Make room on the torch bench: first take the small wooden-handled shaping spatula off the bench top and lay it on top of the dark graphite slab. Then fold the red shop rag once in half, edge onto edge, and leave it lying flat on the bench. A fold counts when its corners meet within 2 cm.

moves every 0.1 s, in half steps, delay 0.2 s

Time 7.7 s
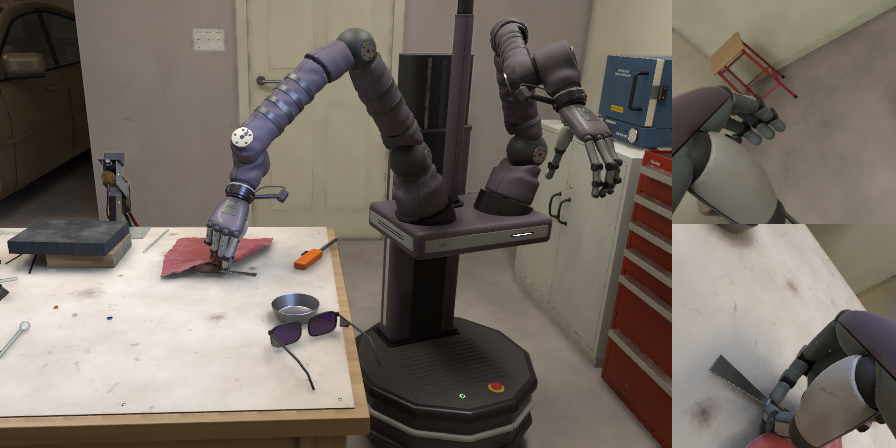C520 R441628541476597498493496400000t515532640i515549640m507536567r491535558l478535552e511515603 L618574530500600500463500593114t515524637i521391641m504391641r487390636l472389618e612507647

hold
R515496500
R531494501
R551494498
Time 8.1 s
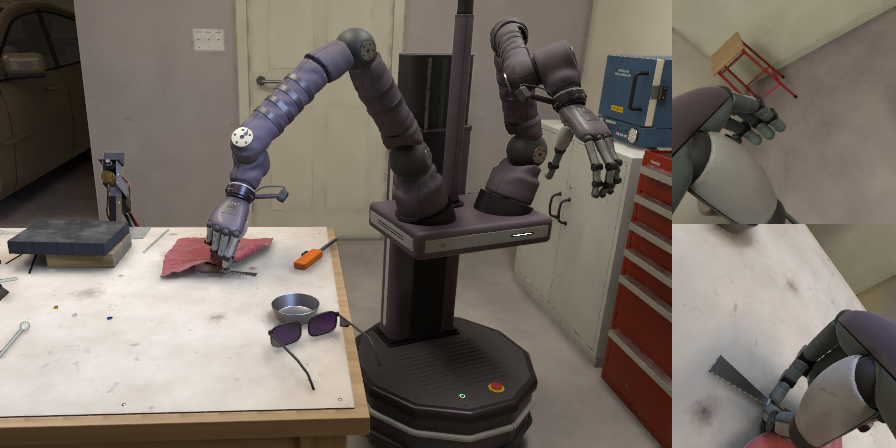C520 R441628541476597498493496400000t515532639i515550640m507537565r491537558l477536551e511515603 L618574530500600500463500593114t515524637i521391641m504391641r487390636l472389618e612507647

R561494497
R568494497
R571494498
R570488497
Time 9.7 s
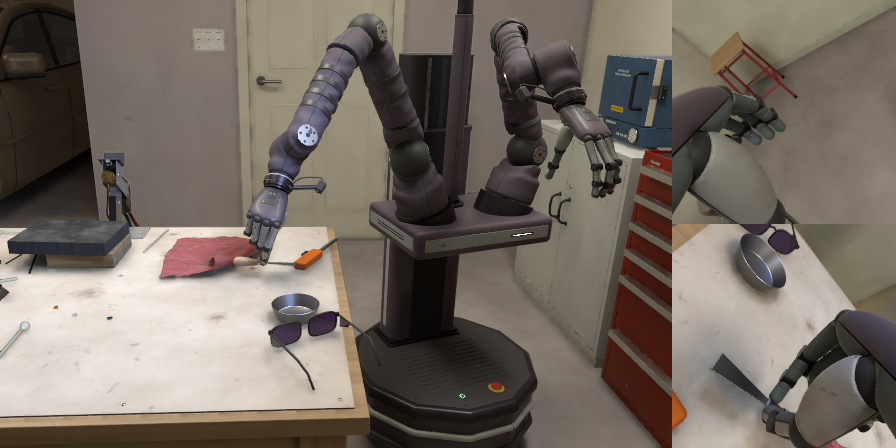C520 R463622540476597498493496400000t515532639i515549640m507537565r491537558l477536551e518507617 L618574530500600500463500593114t515524637i521391641m504391641r487390636l472389618e612507647

R467422507499502502500
R433422514497510503500
R407434519497516503500
R387446524494522505500
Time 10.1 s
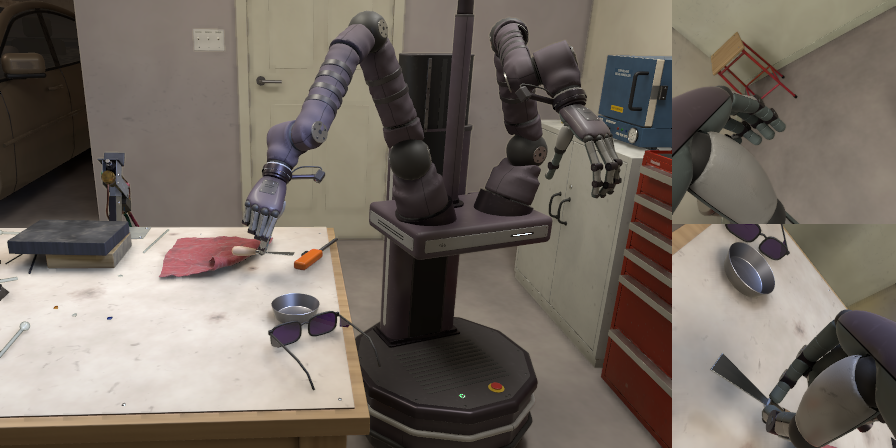C520 R461615540476597498493496400000t515532639i515549640m507537565r491537558l477536551e519505623 L619574530500600500463500593114t515524637i521391641m504391641r487390636l472389618e612507647

R379454523494524505500
R376462525494524505500
R376466527494524505500
R374474526494524507500
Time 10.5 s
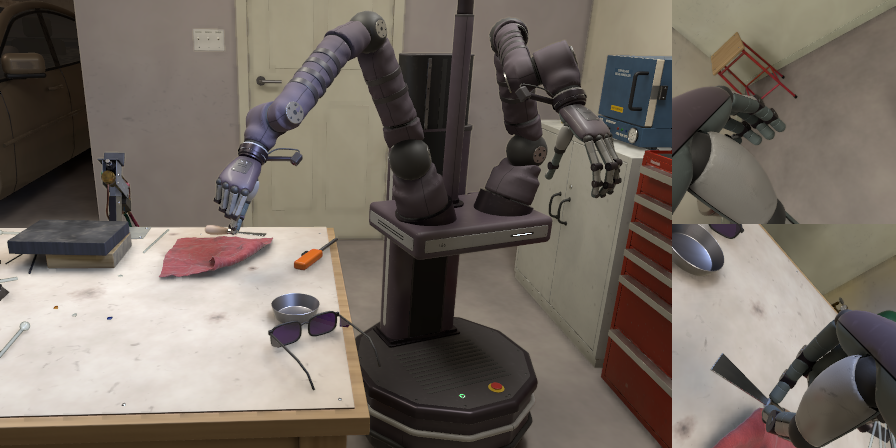C520 R447606543474597498484494401000t515532639i515549640m507537565r491537558l477536551e518506623 L618574530500600500463500593114t515524637i521391641m504391641r487390636l472389618e612507647

R372480525494524507500
R372488525494524507500
R371492527494524505500
R371496527494524505500e450558427
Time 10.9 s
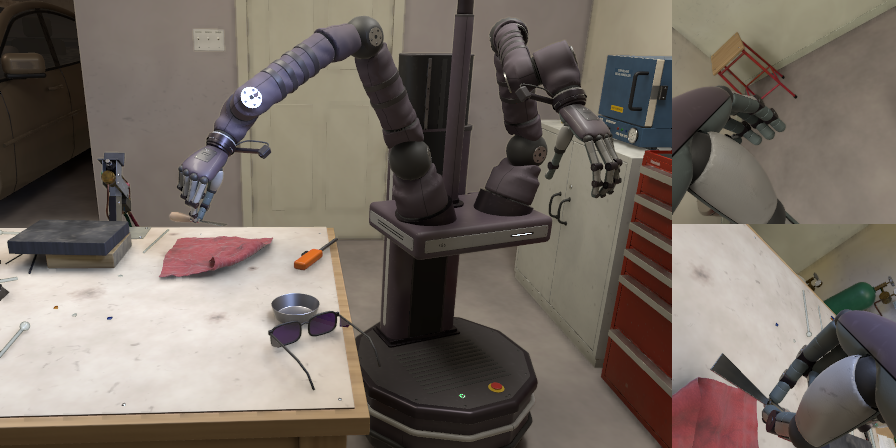C520 R423601547471596499470490405000t515532639i515549640m507537565r491537558l477536551e515509613 L618574530500600500463500593114t515524637i521391641m504391641r487390636l472389618e612507647

R371496527494526505500
R372496525494526507500
R372496525494526507500
R371496527492524506500
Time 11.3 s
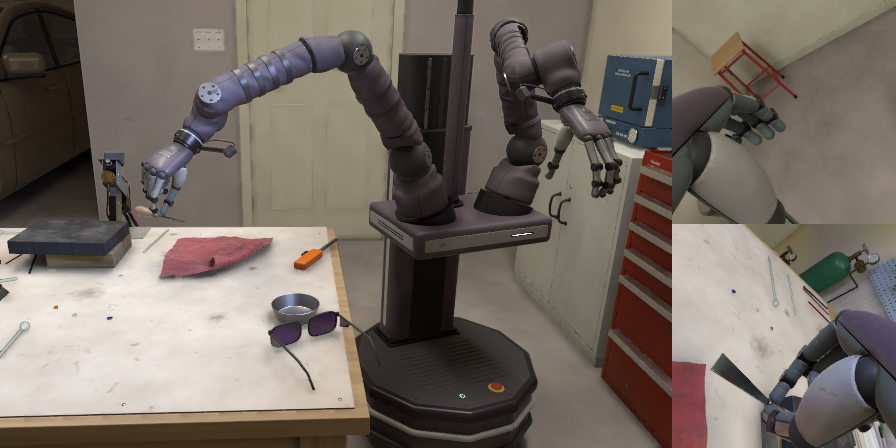C520 R404600550470595501459487410000t515532639i515549640m507537565r491537558l477536551e507518601 L618574530500600500463500593114t515524637i521391641m504391641r487390636l472389618e612507647

R371498527492524506500
R369498527494524507500
R374502526494522505500
R391516523
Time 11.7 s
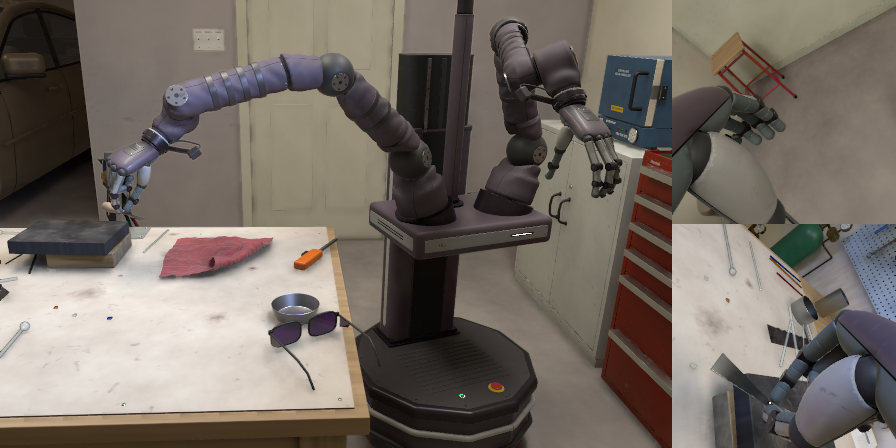C520 R383600554468595502447483417000t515532639i515549640m507537565r491537558l477536551e496531594 L618574530500600500463500593114t515524637i521391641m504391641r487390636l472389618e612507647

R413530521497508503500
R444538513
R471536508
R490524505
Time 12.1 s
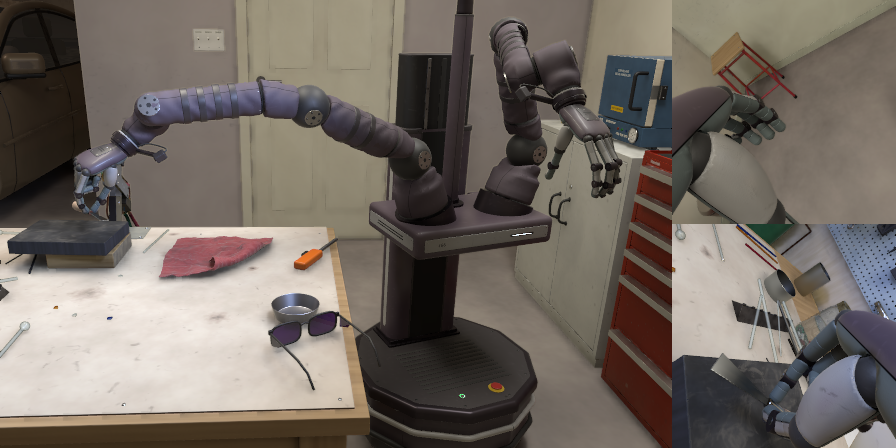C520 R361602558466594503438481424000t515532639i515549640m507537565r491537558l477536551e483549594 L618574530500600500463500593114t515524637i521391641m504391641r487390636l472389618e612507647

hold
hold
hold
hold
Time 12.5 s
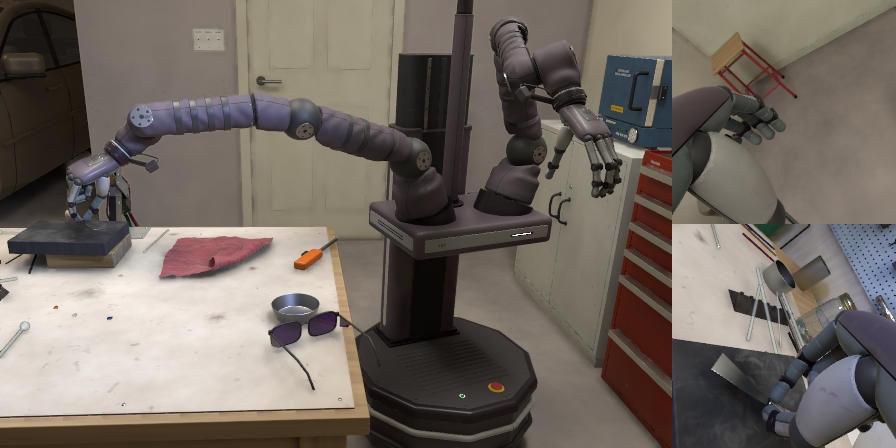C520 R357607559466594503438480425000t515532639i515549640m507537565r491537558l477536551e479555595 L618574530500600500463500593114t515524637i521391641m504391641r487390636l472389618e612507647

hold
hold
hold
R504496501
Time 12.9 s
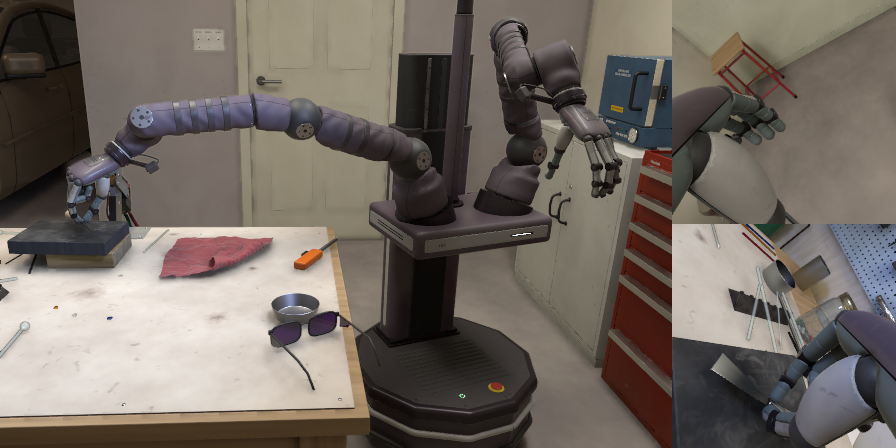C520 R357607559465594503438479425000t515532639i515549640m507537565r491537558l477536551e479555595 L618574530500600500463500593114t515524637i521391641m504391641r487390636l472389618e612507647

hold
hold
hold
R502498501
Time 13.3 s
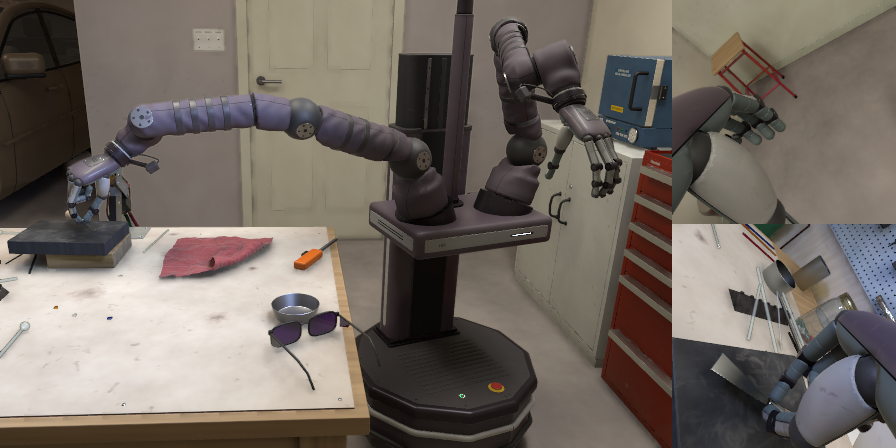C520 R358607559465594503438479425000t515532639i515549640m507537565r491537558l477536551e480554595 L618574530500600500463500593114t515524637i521391641m504391641r487390636l472389618e612507647

R502502501
R501506502501500498500
R501510504
R501510504
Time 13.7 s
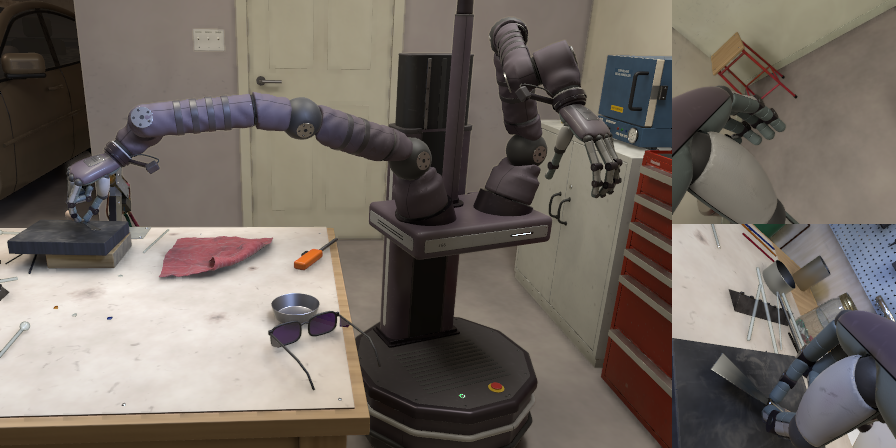C520 R358607559465594503438479425000t515532639i515549640m507537565r491537558l477536551e480554595 L618574530500600500463500593114t515524637i521391641m504391641r487390636l472389618e612507647

R501510504
R501510502
R501512502
R501512502
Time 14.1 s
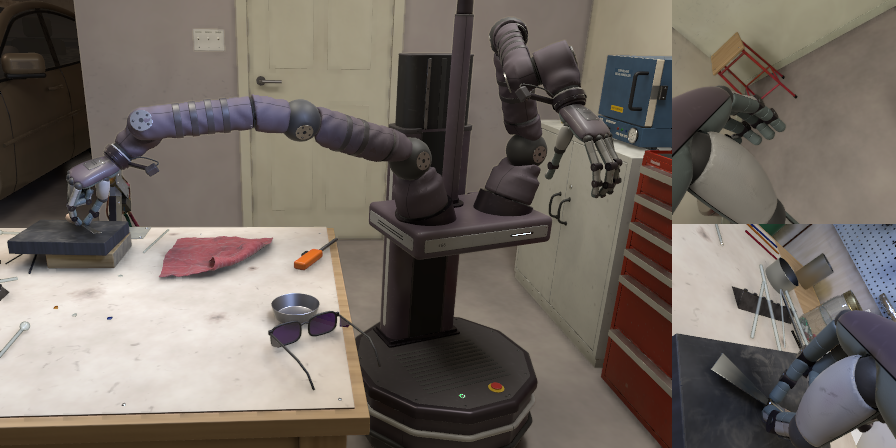C520 R358609559466594503438480424000t515532639i515549640m507537565r491537558l477536551e479556595 L618574530500600500463500593114t515524637i521391641m504391641r487390636l472389618e612507647

R501510502
R501510502
R502498501
hold
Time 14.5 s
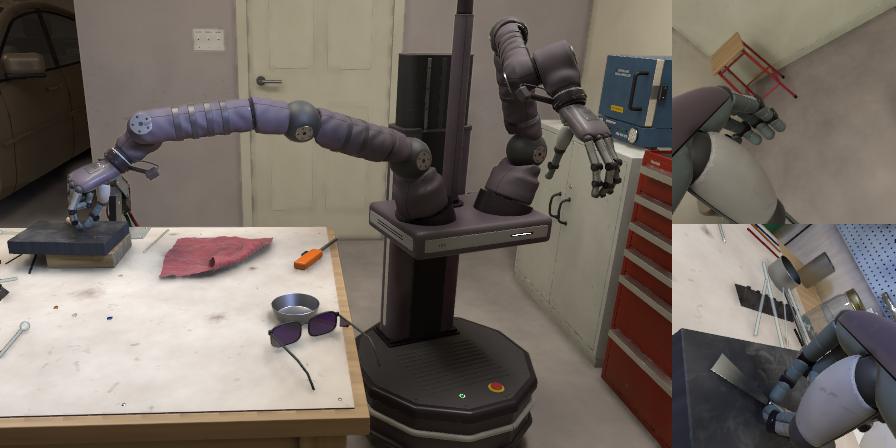C520 R357611559466594503438480424000t515532639i515550640m507537565r491537558l477536551e479556595 L618574530500600500463500593114t515524637i521391641m504391641r487390636l472389618e612507647

hold
R501496502
hold
hold
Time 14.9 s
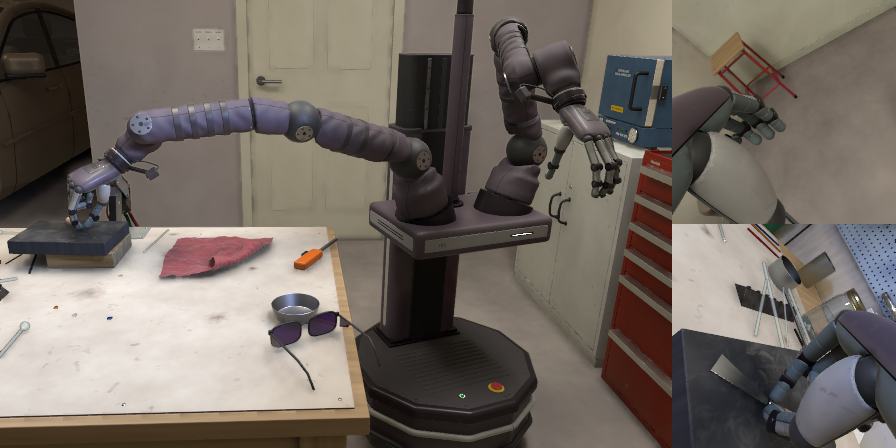C520 R358611559466594503438480424000t514532639i515550640m507537565r491537558l477536551e479556595 L618574530500600500463500593114t515524637i521391641m504391641r487390636l472389618e612507647

Rt501508498i501492497
R501494502t500501500i500499500
Rt500498500i500502500
R502492501t500496500i500504500
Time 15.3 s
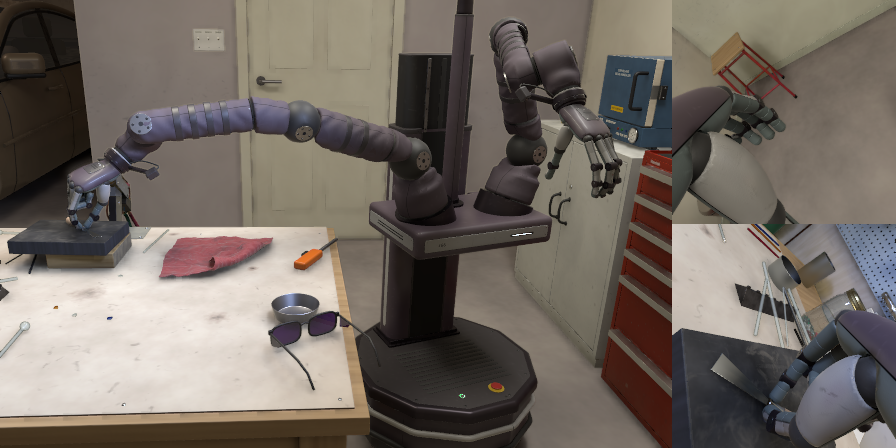C520 R357611559466594503438480424000t515532639i515550640m507537565r491537558l477536551e479556595 L618574530500600500463500593114t515524637i521391641m504391641r487390636l472389618e612507647

Rt500493500i500508500m500499502r500499502l500499502
Rt500493500i500509500r500498506l501498505
Rm499500508r500496508l501498505
Rm499500509r500497508l500499506
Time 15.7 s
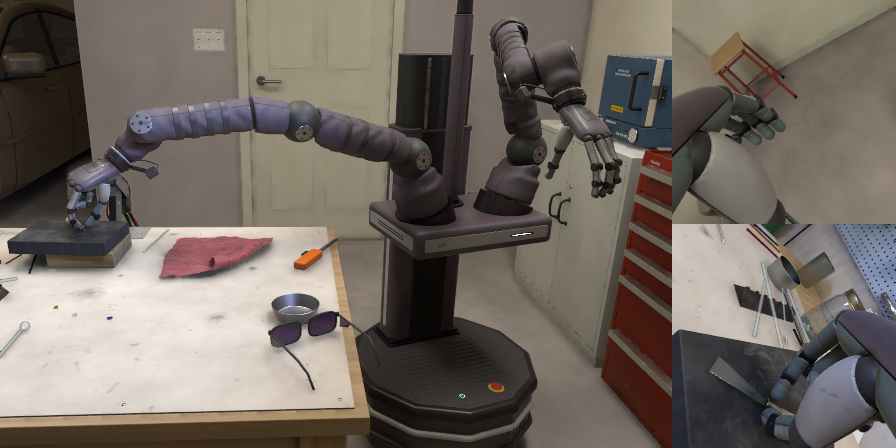C520 R357610559466594503438480424004t514527640i515555641m507537566r491536558l477535552e479556595 L618574530500600500463500593114t515524637i521391641m504391641r487390636l472389618e612507647

Rm500500508r500499506l500499505
Rm500500503l500499505
Rm500500503r500500502
Rl500499501
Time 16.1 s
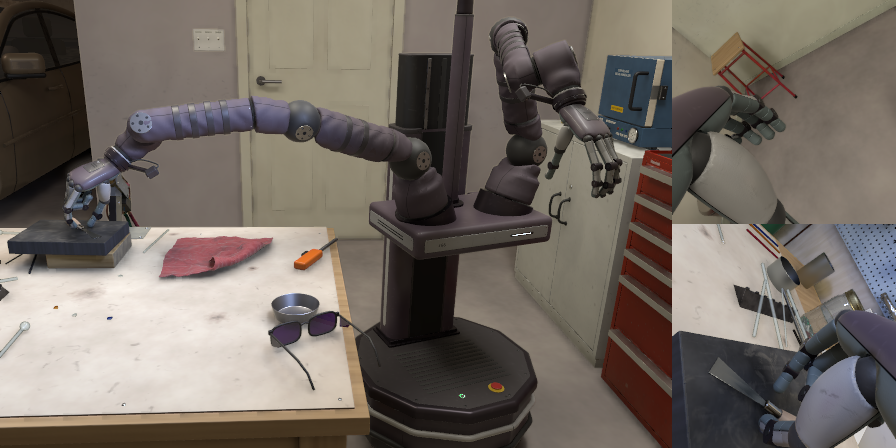C520 R357610559466594503438480424011t514523639i515561641m506536575r491532567l477533559e479556595 L618574530500600500463500593114t515524637i521391641m504391641r487390636l472389618e612507647

R501488502t500498500i500502500
R501472502m500499502
R509450505498496499500
R523430507492486498500t501499500
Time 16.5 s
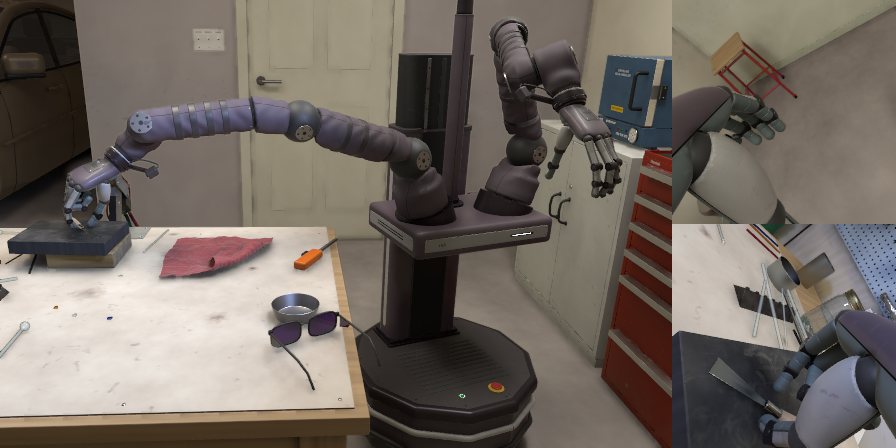C520 R357610559466594503438480424011t514523639i515562641m507536578r491532570l478532562e479556595 L618574530500600500463500593114t515524637i521391641m504391641r487390636l472389618e612507647

R551434511489476495500
R585458514485468494500
R613488514483464493500
R629506514481462493500
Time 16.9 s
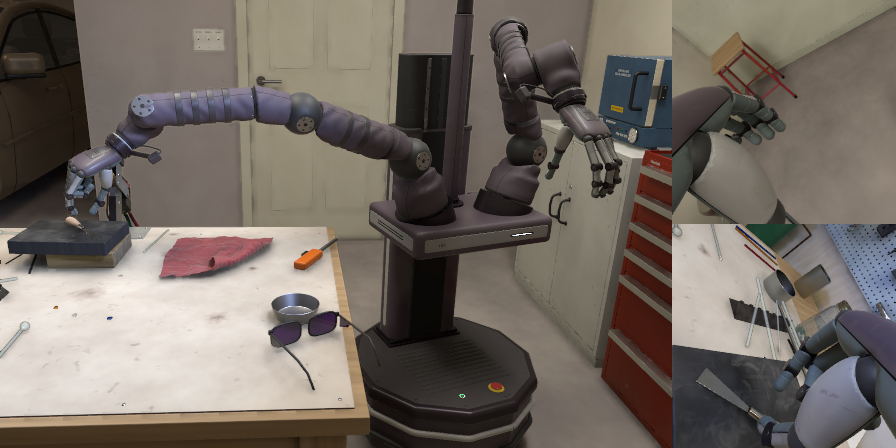C520 R359603559467594500440479422013t515521639i515563641m507535580r491532570l478532562e480550598 L618574530500600500463500593114t515524637i521391641m504391641r487390636l472389618e612507647

R634514512481462493500
R636516512481460493500
R636518512482460491500
R633518514482460491500
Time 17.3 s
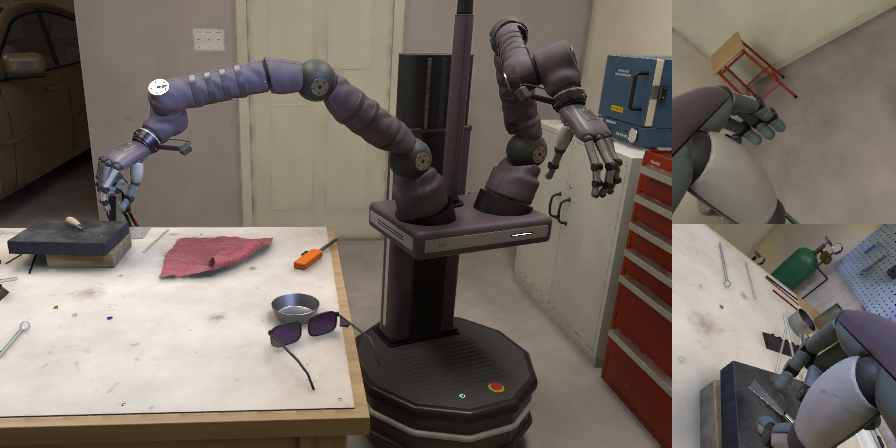C520 R376600561471595486456474414014t515521639i515563641m507535580r491532570l478532562e489531606 L618574530500600500463500593114t515524637i521391641m504391641r487390636l472389618e612507647

R633518514482460491500
R631518515482462491500
R631520515482462491500
R629522514482462491500
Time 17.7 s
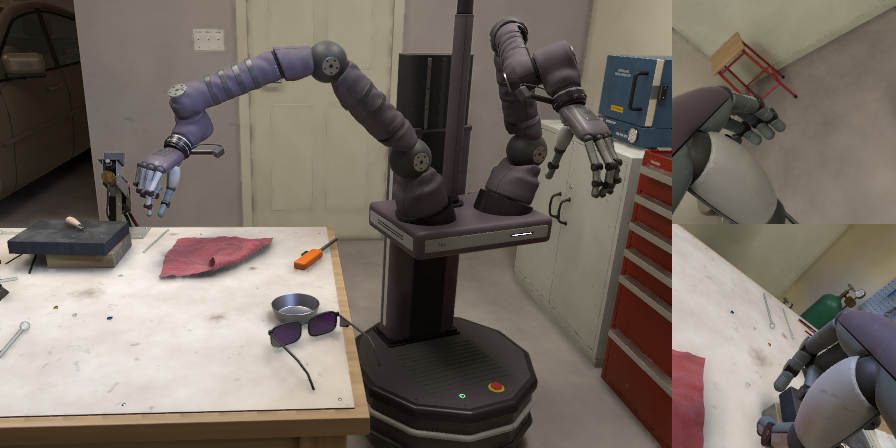C520 R401604562481593469476465409014t515521639i515563641m507535580r491532570l478531562e495522614 L618574530500600500463500593114t515524637i521391641m504391641r487390636l472389618e612507647

R626534511482460491500
R618552511484460491500
R599570510484462491500
R577578506486466492500
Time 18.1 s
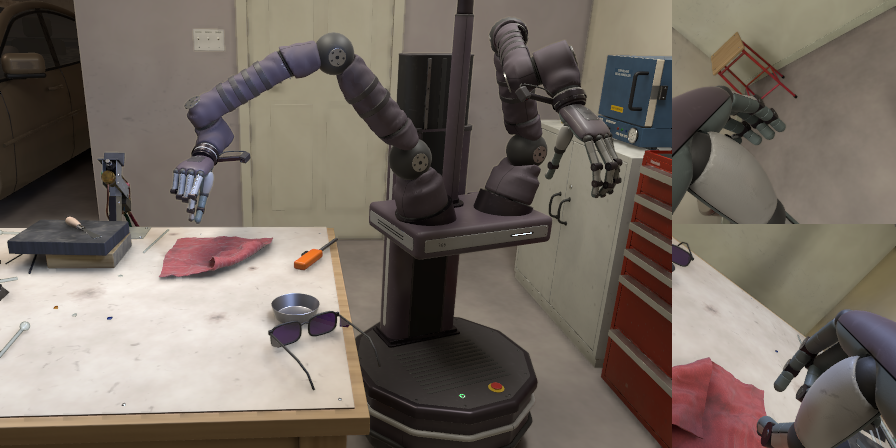C520 R420607563491591459492458410014t515521639i515563641m507535580r491532570l478531562e498518617 L618574530500600500463500593114t515524637i521391641m504391641r487390636l472389618e612507647

R555572505487472494500
R537558502491480495500
R522538502493486496500
R510520501
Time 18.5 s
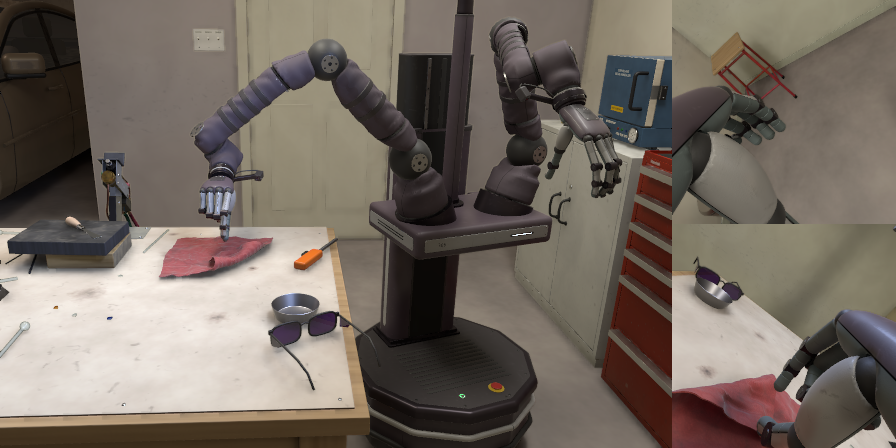C520 R437619564505586450510449414014t515521639i515563641m507535580r491532570l478531562e493523616 L618574530500600500463500593114t515524637i521391641m504391641r487390636l472389618e612507647

hold
R501502502500500500500
hold
hold
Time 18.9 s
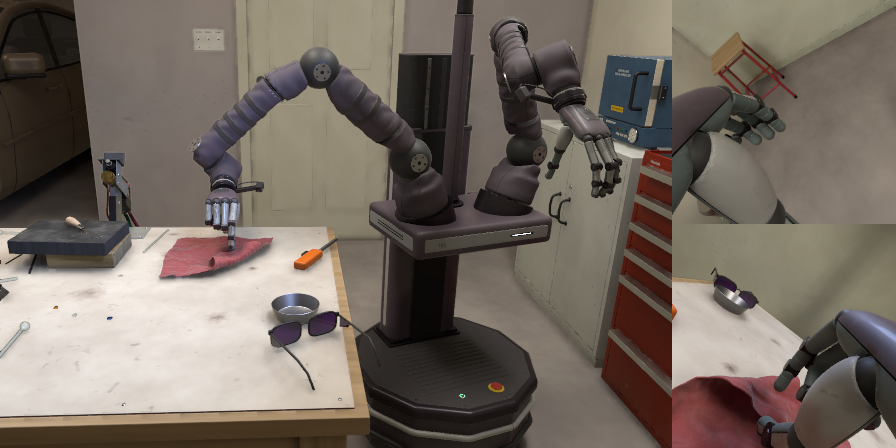C520 R440624564509585447514447417014t515521639i515563641m507535580r491532570l478531562e489527615 L618574530500600500463500593114t515524637i521391641m504391641r487390636l472389618e612507647

R510500501
R517502499
R523502494
R524502490
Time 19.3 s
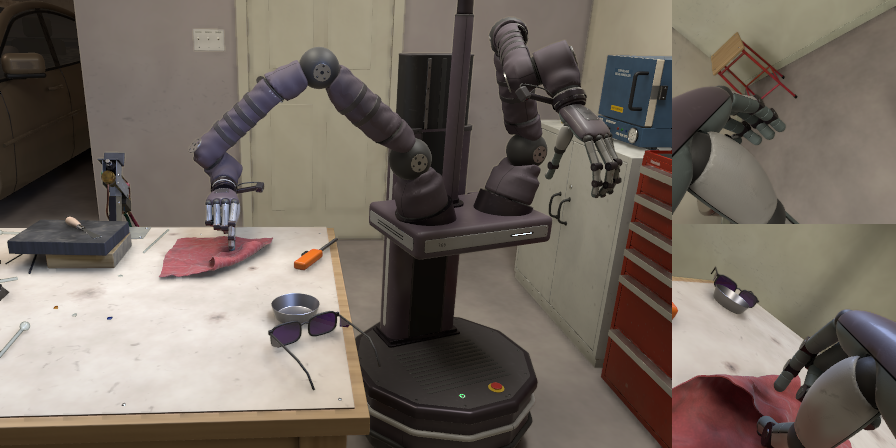C520 R440624564509585448514447416014t515521639i515563641m507535580r491532570l478531562e489526615 L618574530500600500463500593114t515524637i521391641m504391641r487390636l472389618e612507647

R521502485
R517502484
R512500487
hold
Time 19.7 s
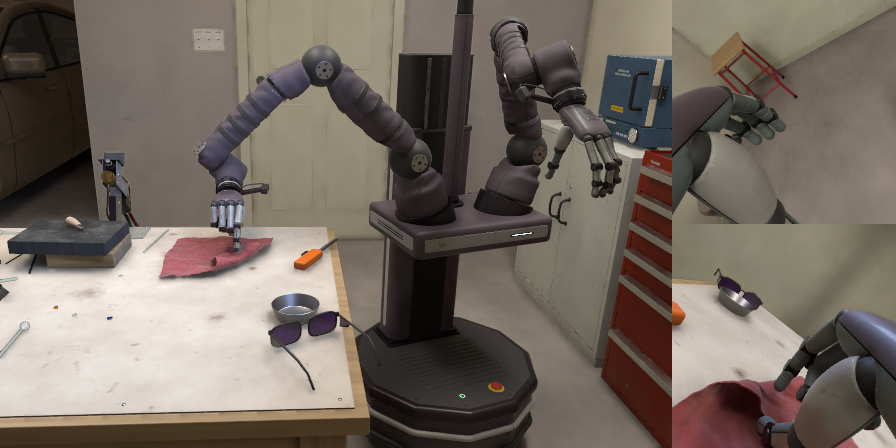C520 R443625563509585448514447416014t515521639i515563641m507535580r491532570l478531562e491525615 L618574530500600500463500593114t515524637i521391641m504391641r487390636l472389618e612507647

hold
hold
hold
R501496502t500505500i500495500
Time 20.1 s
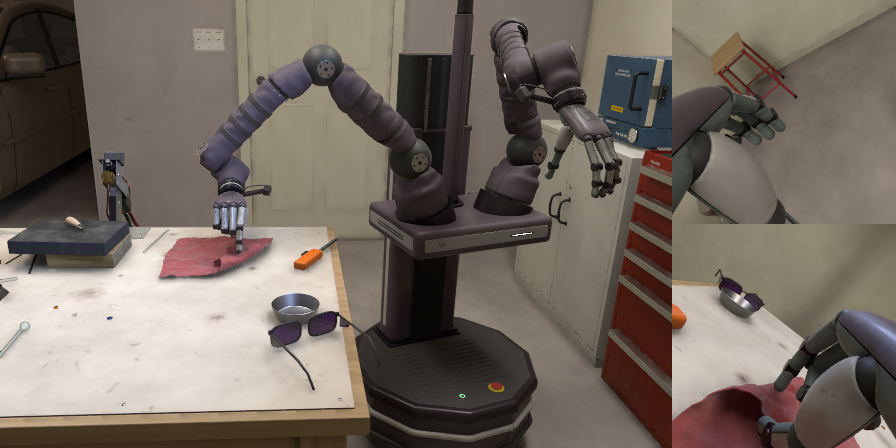C520 R445625561509585448514447416014t515521639i515563641m507535580r491532570l478531562e491525614 L618574530500600500463500593114t515524637i521391641m504391641r487390636l472389618e612507647

R499494504
Rt500505500i500494500
R499494504t500504500i500494500
R501494504t500504500i500494500
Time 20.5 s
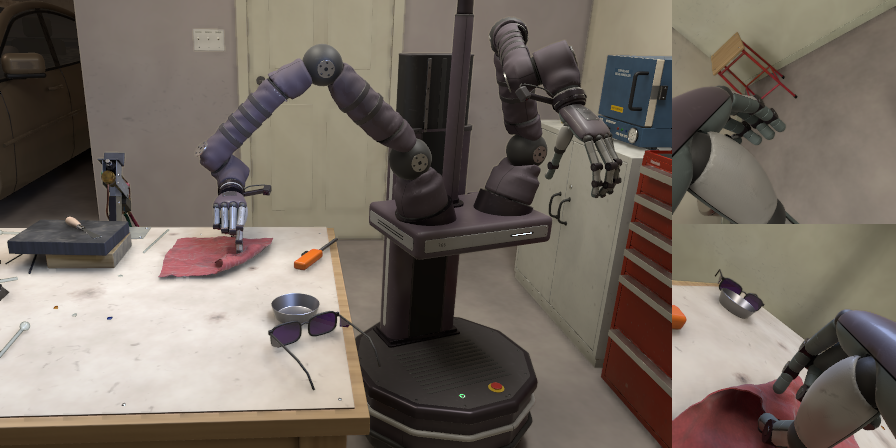C520 R445625561509585448514447416008t515524639i515560641m507535580r491532570l478531562e491525614 L618574530500600500463500593114t515524637i521391641m504391641r487390636l472389618e612507647

R501492504t500504500i500494500
R501492504t500504500i500494499
R501492502t500504500i500494499
R501492502t499504500i500495500
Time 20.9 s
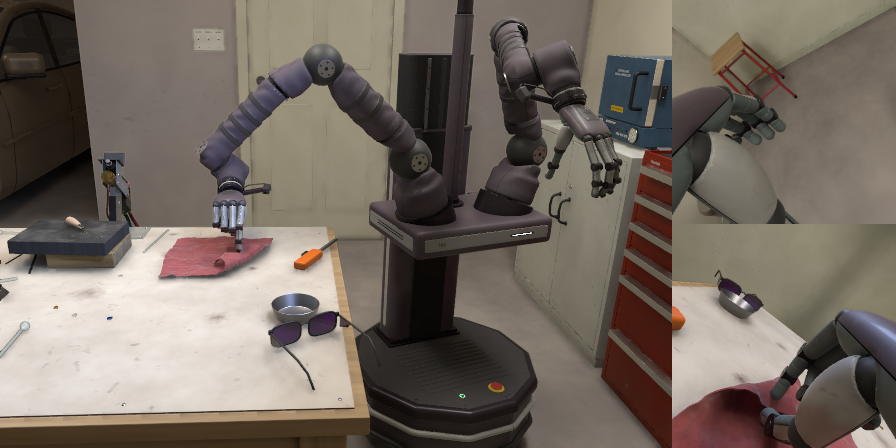C520 R445624561509585448514447416000t516529640i515553641m507535580r491532570l478531562e492524615 L618574530500600500463500593114t515524637i521391641m504391641r487390636l472389618e612507647

R501494502t499504500i500496500
Rt499504500i500495500
Rt500505500i500495500
Rt501506500
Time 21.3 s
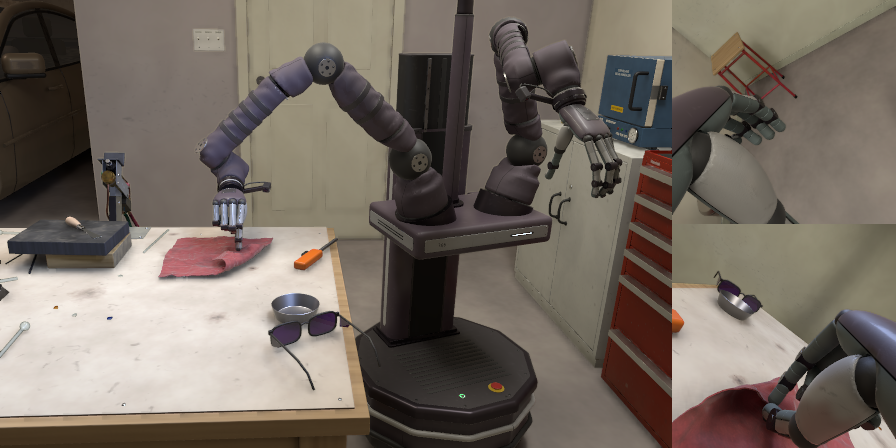C520 R445623562509585448514447416000t515533640i515547641m507535580r491532570l478531562e492524615 L618574530500600500463500593114t515524637i521391641m504391641r487390636l472389618e612507647

Rt501507500i501496499
Rt501506499i501495498
Rt501508497i502491496m500500499r500500499
Rt501512496i502487494m500500496r500500497l500501497
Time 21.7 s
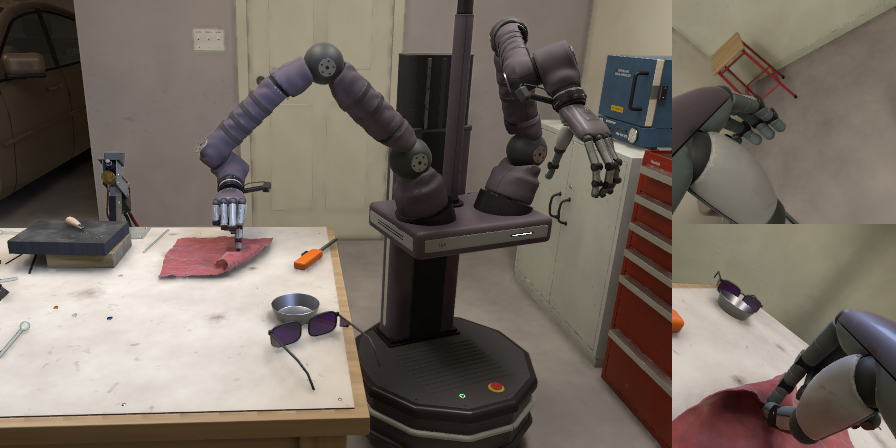C520 R445623562509585448514447416000t515535641i515546643m507535580r491532570l478531562e492524615 L618574530500600500463500593114t515524637i521391641m504391641r487390636l472389618e612507647

Rt501514495i502484493r500500496
R499496504m500500496r500500496l500501497
R491496510i503485493m500500496r500501496l500501497
R483496516m500500496r500501497l500501497
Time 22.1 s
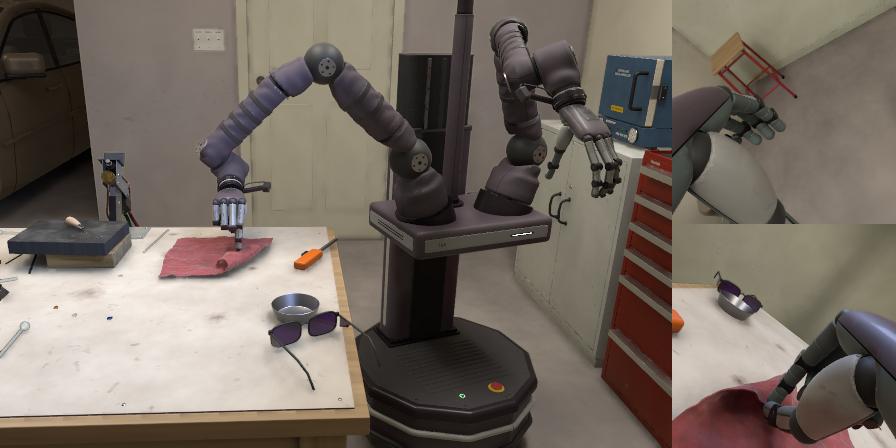C520 R445623562509585448514447416000t515536641i515545642m507535577r491532568l477532560e492524615 L618574530500600500463500593114t515524637i521391641m504391641r487390636l472389618e612507647

R479506517m500500496r500501497l500501497
R478514510m500500496r500501497l500501497
R486520498m500500496r500501497l500501497
R497520489m500501496r500501497l500501497
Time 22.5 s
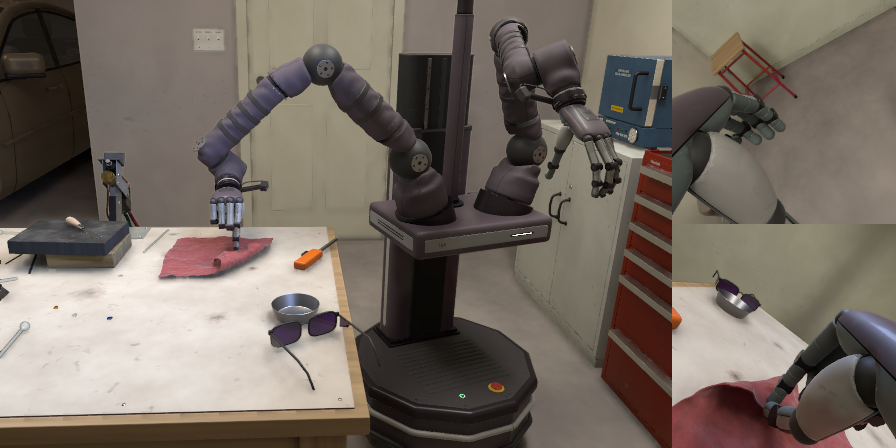C520 R443623563509585448514447416000t515536641i516545642m507535572r491533563l477534556e491525615 L618574530500600500463500593114t515524637i521391641m504391641r487390636l472389618e612507647

R510512480m500501497r500501497
R522504475m500501498r500502498l500501499
R529500473m500501498
R533498474m500501499
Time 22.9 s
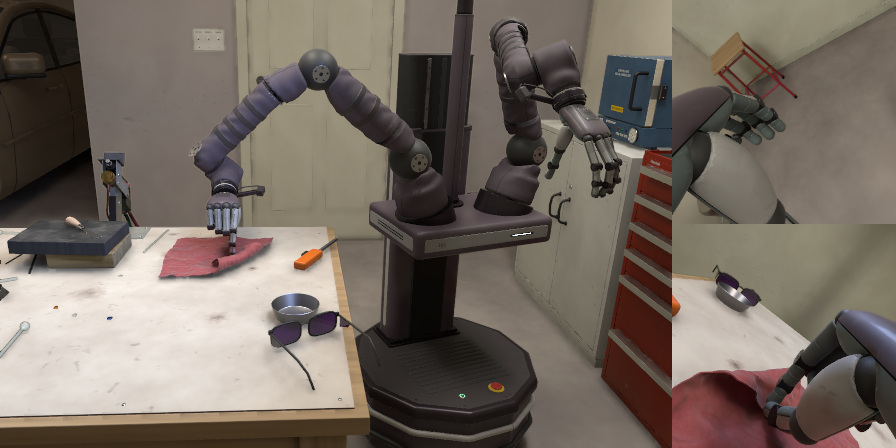C520 R441626563509585448514447416000t515536641i516545642m507536567r491535559l477535552e489528614 L618574530500600500463500593114t515524637i521391641m504391641r487390636l472389618e612507647

R534498476
R533498478
R533498478
R530498482
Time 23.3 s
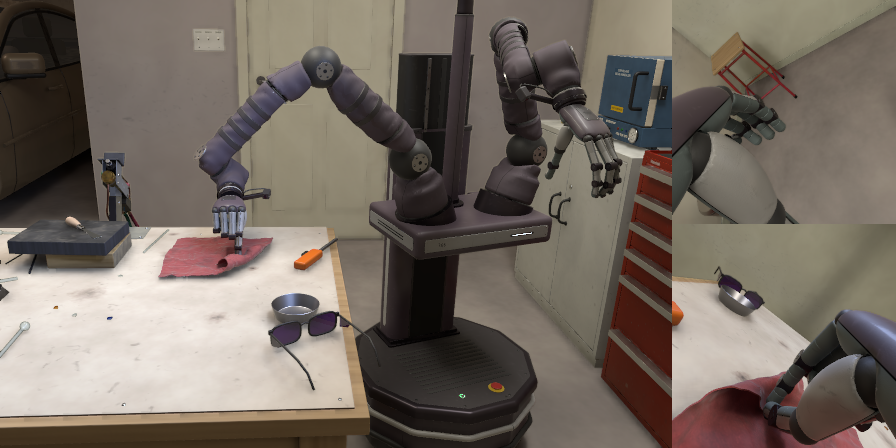C520 R446627558509585448514447416000t515536641i516545642m507538566r491536557l477536552e491526613 L618574530500600500463500593114t515524637i521391641m504391641r487390636l472389618e612507647

hold
R512498495
R504498499
hold
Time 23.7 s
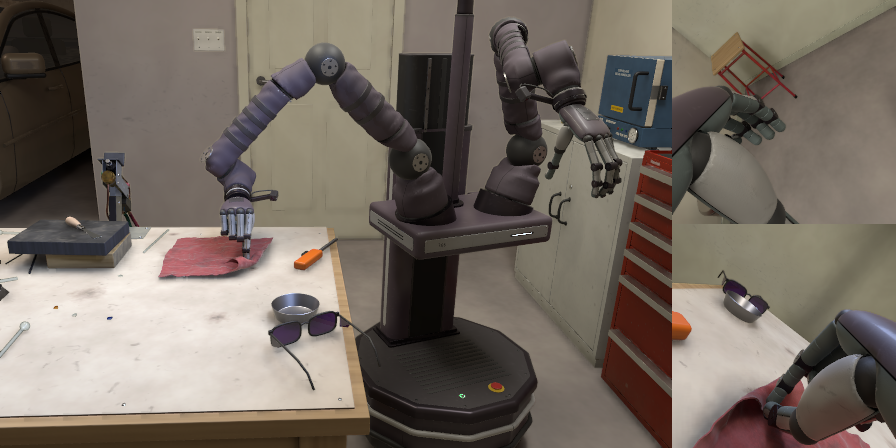C520 R451626555509585448514447416000t515536641i516545642m507538566r491536557l477536552e493524613 L618574530500600500463500593114t515524637i521391641m504391641r487390636l472389618e612507647

hold
hold
hold
R499482502502500499500
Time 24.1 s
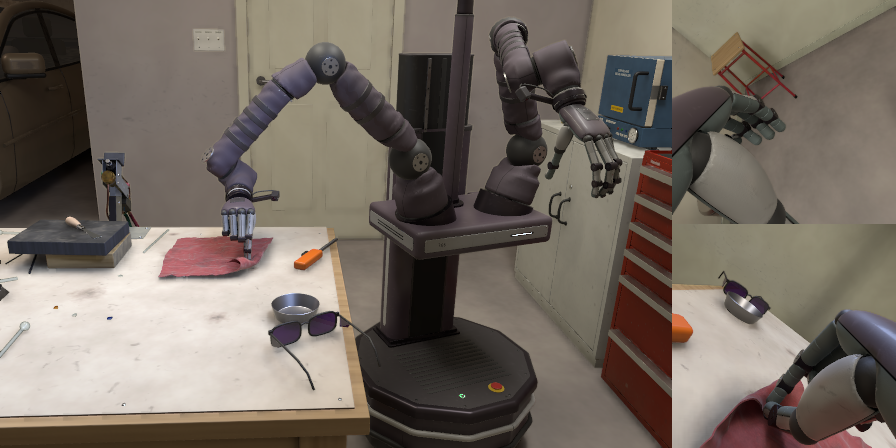C520 R451627554509585448514447416000t515536641i516545642m507538566r491536557l477536552e493524613 L618574530500600500463500593114t515524637i521391641m504391641r487390636l472389618e612507647

R497468503504504495500
R487460502512510487500
R476466503519518478500
R466478496525522472500
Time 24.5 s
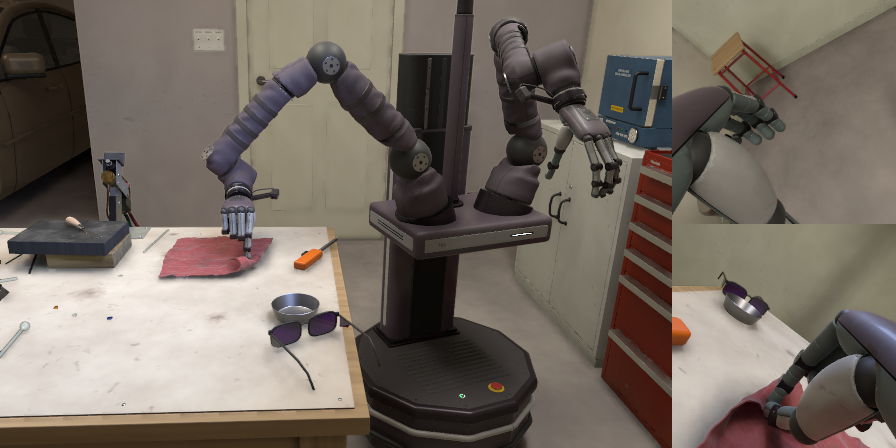C520 R451626554509585448513447416000t515536641i516545642m507538566r491536557l477536552e494523613 L618574530500600500463500593114t515524637i521391641m504391641r487390636l472389618e612507647

R459486490528524468500
R457494483530526469500
R457498483530526469500
R457500483530526469500
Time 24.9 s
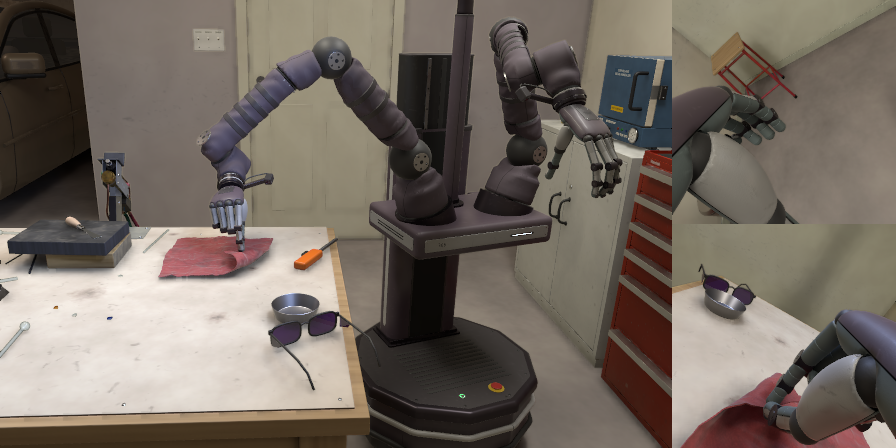C520 R446621554517589457497457410000t515536641i516545642m507538566r491536557l477536552e497521613 L618574530500600500463500593114t515524637i521391641m504391641r487390636l472389618e612507647

R455500483528526468500
R456502481528526467500
R456502481528526468500
R457506483527524470500t501503499i500501498m500499501r500499501l500499501
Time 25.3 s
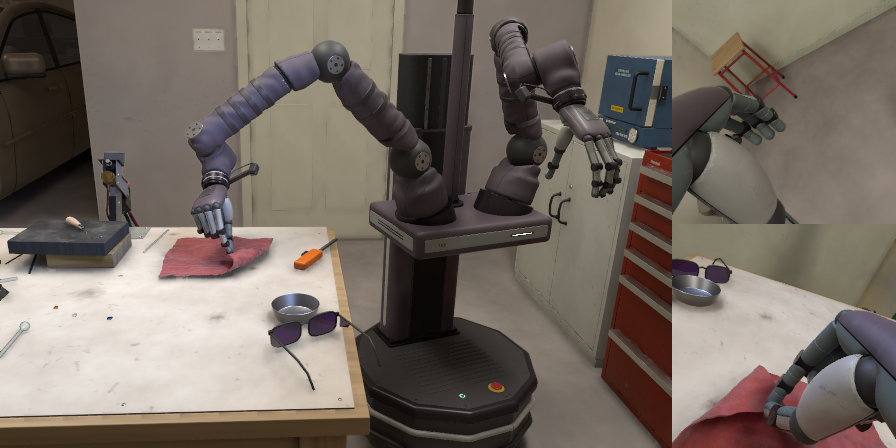C520 R440621552528591470478476406000t515536641i516545642m507538566r491536557l477536552e495523610 L618574530500600500463500593114t515524637i521391641m504391641r487390636l472389618e612507647

R461510484524522476500t501514495i502486493
R470524487515514484500
R484534491509508492500m500501499r500501500l500501499
R495530494t501503499i501498498m500499504r500499503l500499502
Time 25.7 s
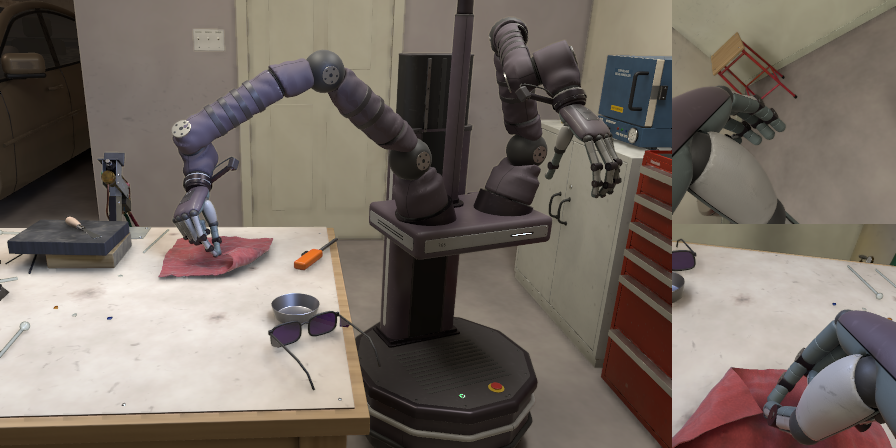C520 R433622549540589479462495407000t515536640i515547642m507537567r491536558l477535553e492529604 L618574530500600500463500593114t515524637i521391641m504391641r487390636l472389618e612507647

Rt500501499i500500499m500498508r500498506l500498505
Rt501502499m499498509r500497508l500497507
Rt501505499i501495498
R501498502t501506498m500501501r500500501l500500501
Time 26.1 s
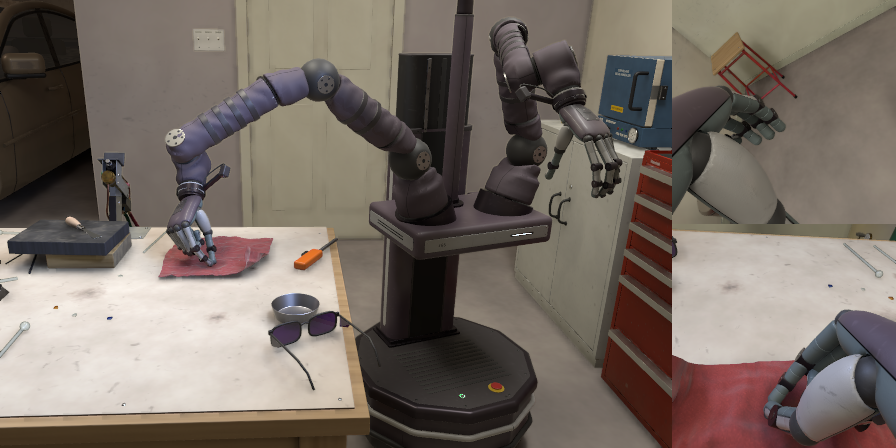C520 R431627548543588481459501409000t515536640i515548642m507535571r491534562l477534555e490533602 L618574530500600500463500593114t515524637i521391641m504391641r487390636l472389618e612507647

Rm500501498r500501498l500501499
Rt501504499l500501498
Rr500500498
Rm500500499
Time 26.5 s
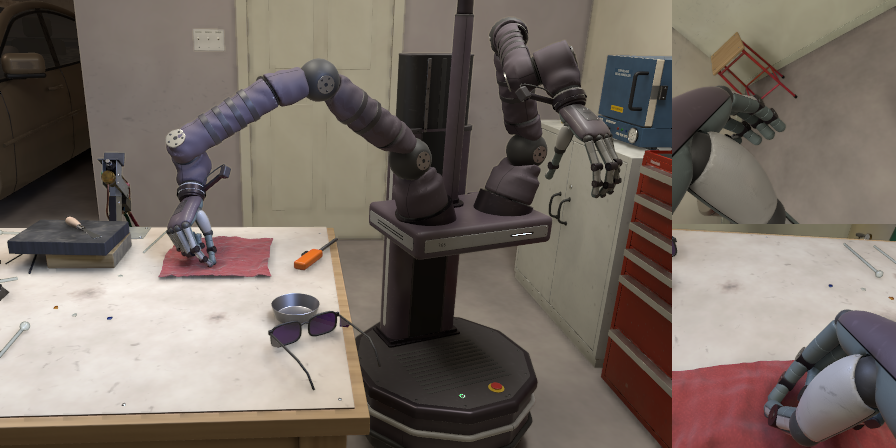C520 R431627548543588481459500409000t515537639i515548642m507535575r491533566l477532559e490533602 L618574530500600500463500593114t515524637i521391641m504391641r487390636l472389618e612507647

hold
Rt500504498
R499498502i501496498
hold
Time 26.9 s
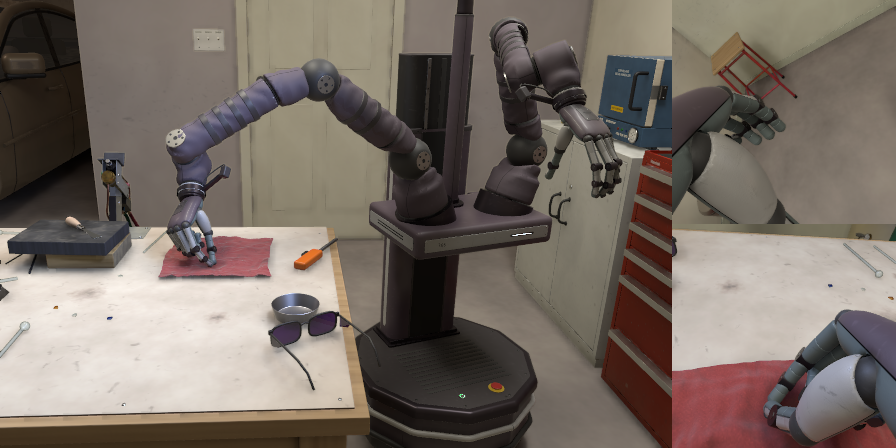C520 R431627548543588481459500409000t515536640i515547642m507536573r491533564l477533557e490533602 L618574530500600500463500593114t515524637i521391641m504391641r487390636l472389618e612507647

hold
R501498502
R507490506499496504500t500502499i500499499
R513474512502490509500t500492500i499508500m500500502r500499503l500499502
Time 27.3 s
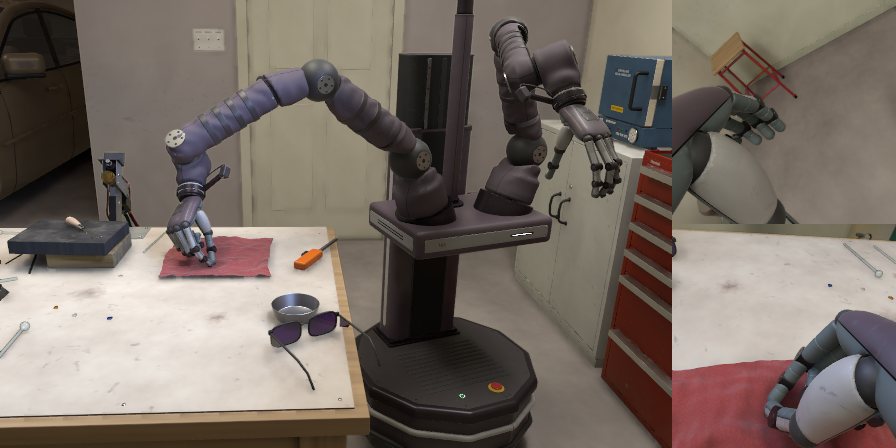C520 R431627548543588481459500409000t515536639i516547641m507536573r491533564l477533557e489533602 L618574530500600500463500593114t515524637i521391641m504391641r487390636l472389618e612507647

R523460521503480518500t500482500i499518500m500500503r500499506l500499504
R536454533503474524500t500481500i499520500m500501504r500499506l500499505
R547460545505468526500t500488500m500500503
R557472556504466528500t500496500i500504500m500499504
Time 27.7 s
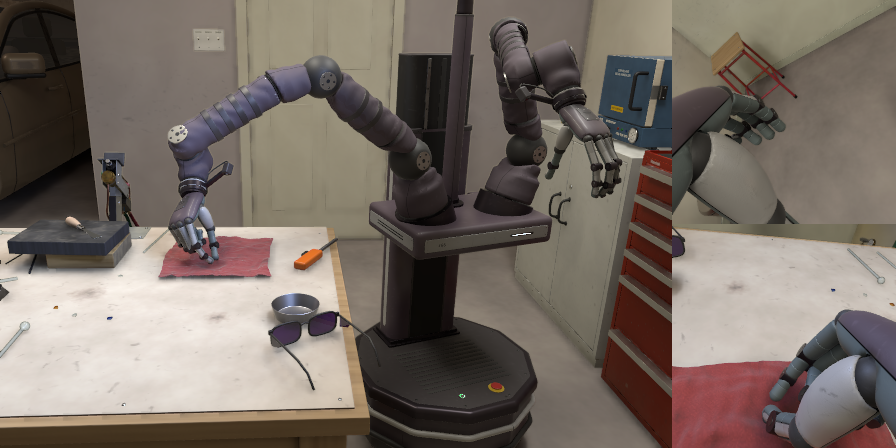C520 R432625550540590483463499407003t515528639i515556641m507536575r491532567l478532560e492530603 L618574530500600500463500593114t515524637i521391641m504391641r487390636l472389618e612507647

R562484560506464529500
R563492562506464529500
R566496561506464529500i500499500
R565498563506464529500
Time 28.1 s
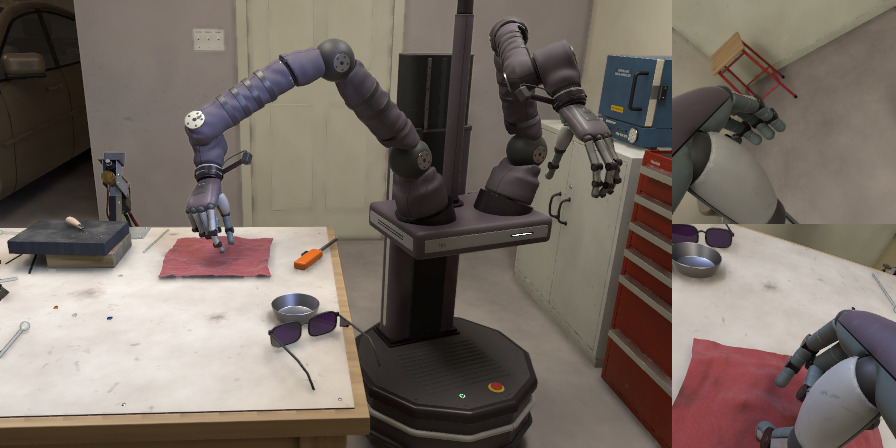C520 R440620558527596492481497402021t515516639i515568641m507535580r491532570l477532563e499520608 L618574530500600500463500593114t515524637i521391641m504391641r487390636l472389618e612507647

R565504563505468526500t500501501
R563512564504474522500
R555524555504482516500i500499499
R542534543i500499500
